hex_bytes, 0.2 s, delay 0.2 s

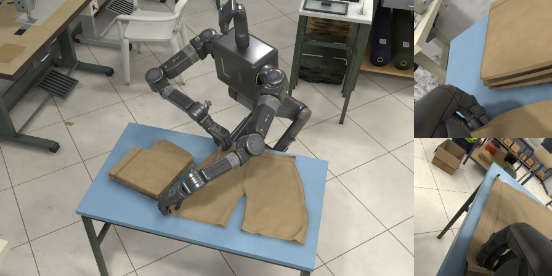R 60 1550 1550, 7 100 -3, 94 -7 -35, 24, tips 16 30 123, 21 68 125, 4 69 125, -13 66 122, -28 69 110. L -160 1550 1179, 0 100 0, 100 0 -7, 25, tips 15 -28 123, 21 -67 125, 4 -68 125, -12 -65 122, -28 -67 109. Base. Camera 1565, -1 70 72, 100 1 0

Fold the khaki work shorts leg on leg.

80380D7F9800800800EDD8088B17D07FD7A87E88007D77FE8007DE8007FE7E58008028067FE800800800DD38067757DC80084D7ED80081E7FA80082480080081D800800800800
